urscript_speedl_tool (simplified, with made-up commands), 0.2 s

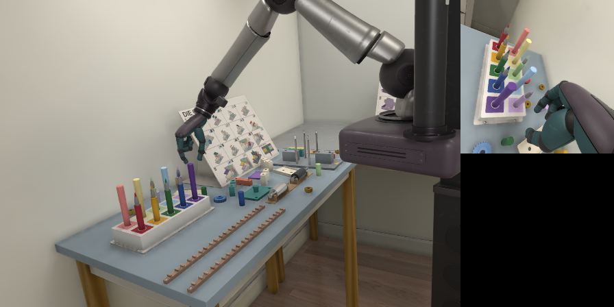R -150 269 1057, -1 100 0, -92 -1 -40, 16, tips 15 25 124, 15 69 125, 6 43 72, -10 40 65, -22 39 59. Base. Camera 420, -3 25 97, 99 11 0

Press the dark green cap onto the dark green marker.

speedl(in_tool([-0.023, -0.059, 0.188, 0.00, 0.00, 0.00]), a=5)
rq_move(212)
set_thumb([0.000, 0.000, 0.000])
set_index([0.000, 0.000, 0.000])
set_middle([0.001, 0.002, 0.007])
set_ring([0.000, 0.000, 0.006])
set_little([0.000, 0.000, 0.000])
set_base([0.000, 0.000, 0.00])
